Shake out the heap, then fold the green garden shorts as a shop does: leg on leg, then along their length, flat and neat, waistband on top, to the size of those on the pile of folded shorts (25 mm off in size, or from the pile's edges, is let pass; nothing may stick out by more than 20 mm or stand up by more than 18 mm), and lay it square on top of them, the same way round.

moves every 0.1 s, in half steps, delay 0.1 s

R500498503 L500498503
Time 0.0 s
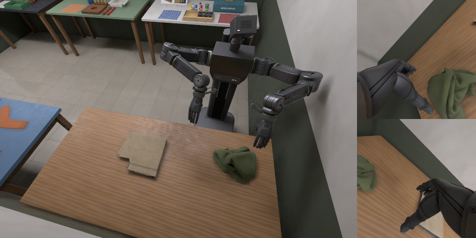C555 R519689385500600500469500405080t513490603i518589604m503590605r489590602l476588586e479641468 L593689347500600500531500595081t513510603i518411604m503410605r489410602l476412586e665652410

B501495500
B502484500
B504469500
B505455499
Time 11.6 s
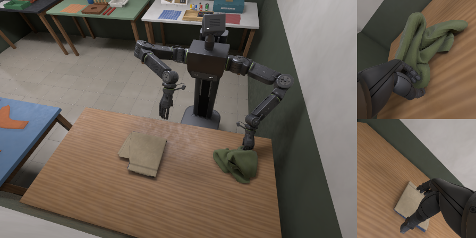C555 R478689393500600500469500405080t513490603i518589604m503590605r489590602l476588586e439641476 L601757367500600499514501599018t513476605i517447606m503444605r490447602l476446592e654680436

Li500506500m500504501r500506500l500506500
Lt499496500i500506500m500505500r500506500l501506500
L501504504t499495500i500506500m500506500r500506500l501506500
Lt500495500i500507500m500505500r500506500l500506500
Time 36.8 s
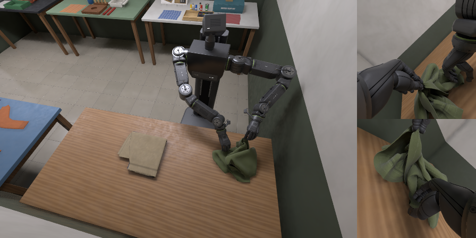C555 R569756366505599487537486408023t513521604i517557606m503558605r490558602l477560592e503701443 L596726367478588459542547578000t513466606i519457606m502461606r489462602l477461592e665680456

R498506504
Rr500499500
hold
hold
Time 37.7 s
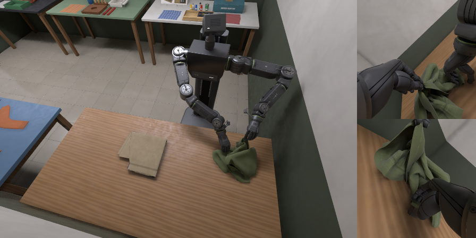C555 R569758365505599487537486408023t513521604i517557606m503558605r489557602l477560592e504701444 L596726367478588459542547578000t513466606i519457606m502461606r489462602l477461592e665680456

R498502501
hold
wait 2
Rt500504500i500495500m500496500r500497500l500496500
Rt500505500i500494500m500495500r500496500l500495500
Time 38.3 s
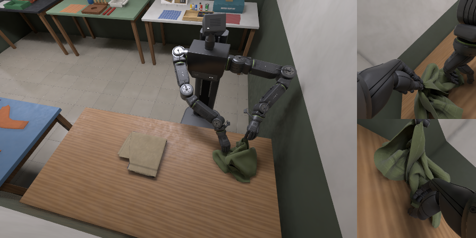C555 R569758365505599487537486408023t513521604i517557606m503557605r489557602l477560592e505702444 L596726367478588459542547578000t513466606i519457606m502461606r489462602l477461592e665680456

Ri500493500m500495500r500496500l500495500
Rt500504500i500493500m500494500r500496500l500494500
Rt500504500i500493499m500494499r500496500l500494500
Rt500504500i500493499m500494499r500496500l500494500
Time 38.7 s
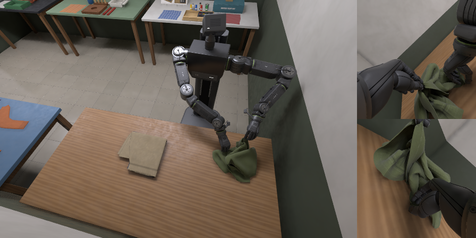C555 R569758365505599487537486408010t513526604i517548606m503551606r489552602l477553592e505702444 L596727367478588459542547578000t513466606i519457606m502461606r489462602l477461592e665680456

Rt500504500i500494499m500494500r500496500l500494500
Rt500505500i500495499r500496500l500494500
Rt500505500i500495499m500494500r500496500l500494500
Rt500506500m500493499r500496500l501494500
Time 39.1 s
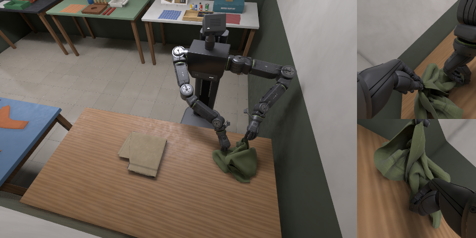C555 R569758365505599487537486408002t513529605i518543605m503545606r489547602l476544592e505702444 L596726367478588459542547578000t513466606i519457606m502461606r489462602l477461592e665680456

Rt500508499m500495499r500496500
Rt500511497i499495498m501495498r500493500
Rt501520493i499490496m501493497
Rt502527489i498486494m501491496
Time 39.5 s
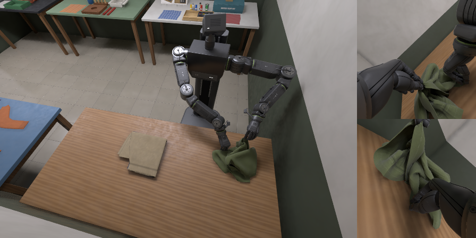C555 R569758365505599487537486408000t513530606i518543606m503543606r489541602l477540592e505701444 L596726367478588459542547578000t513466606i519457606m502461606r489462602l477461592e665680456

hold
Ri496485494
Ri495490495
Ri496492496
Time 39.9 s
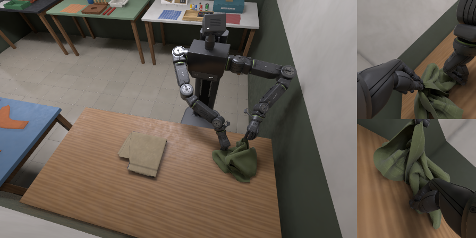C555 R569758365505599487537486408000t512535605i520537604m504543606r489539602l477540592e505701444 L596726367478588459542547578000t513466606i519457606m502461606r489462602l477461592e665680456

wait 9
R497498505
R495492507
R495482510
R493472514t503522490
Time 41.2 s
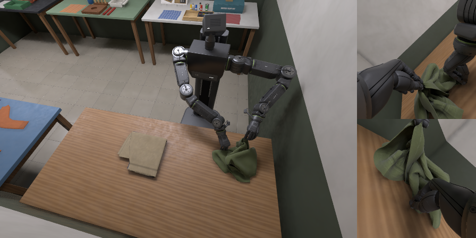C555 R569757365505599487537486408000t512535605i519537604m503543607r489539602l477540592e504701443 L596727367478588459542547578000t513466606i519457606m502461606r489462602l477461592e665680456

R490464519497502500500m501491495
R486462523496502498500
R483462526495502497500
R481462527495504497500m499490495
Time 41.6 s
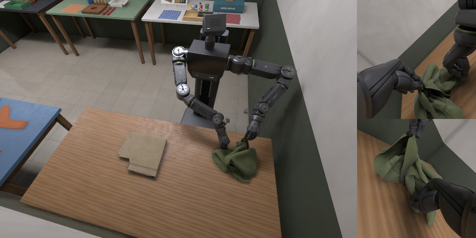C555 R567752368505599486536485408000t513536605i520537604m505543607r489539602l477540592e499699442 L596726367478588459542547578000t513466606i519457606m502461606r489462602l477461592e665680456

R481466527493504498500
R482470529493504498500
R484478524
R489484518
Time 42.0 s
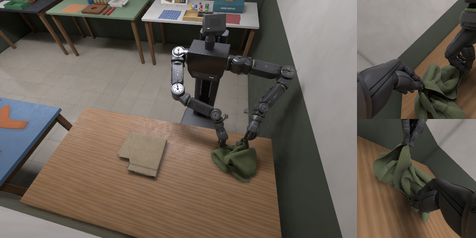C555 R564747372506598481534480408000t512536604i520537604m504543607r489538602l477540592e490698442 L596726367478588459542547578000t513466606i519457606m502461606r489462602l477461592e665680456

R492492509499500498500
hold
hold
R498498504
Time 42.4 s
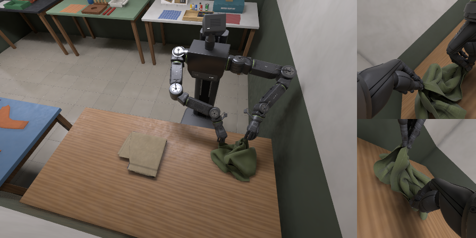C555 R563746373507598481533479408000t512536604i520537604m504543607r489538602l477540592e487698442 L596727367478588459542547578000t513466606i519457606m502461606r489462602l477461592e665680456

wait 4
R497492503
R497486503 Lt501480493i498507497m501501499r499495501l498495501
R495476504 Lt500503500i499487502m500485502r498481503l496483503
R494466505500502500500 Lt500526500i500473501m500469501r498469501l498470501
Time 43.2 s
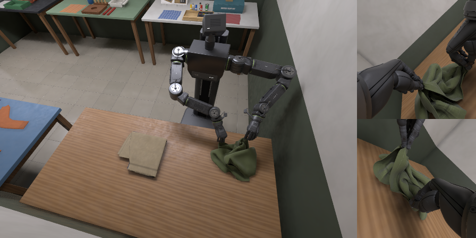C555 R563744373507598481533479408000t512536604i520537604m504543607r489538602l477540592e487697442 L596727367478588459542547578000t513466606i518457606m502459606r489459603l476458593e665680456

R490454506 Lt501530499i500469499m500471500r501469499l502472498
R488448508 Lt500526498m502483498r501482498l503481497
R487444506500502500500e485476498 L498496501m502490498r502491498l502490497
R487444506e487480498 L500494503500502500500t500505499l501495499
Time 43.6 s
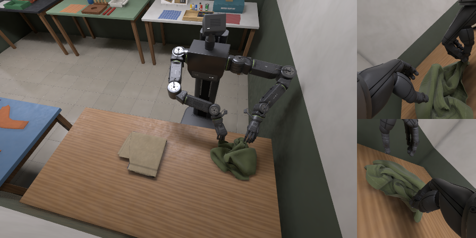C555 R561736374507598481532479408000t512537604i520537604m504543607r489538602l477540592e484693441 L596726367478588459542547578056t513496605i518425605m503428606r489426603l476425592e665680456

R488442508497502500500 L501492502
R487442509 L505488503500504500500
R487442509497502500500 L508486503
R487442509497502500500 L511482504500504500500
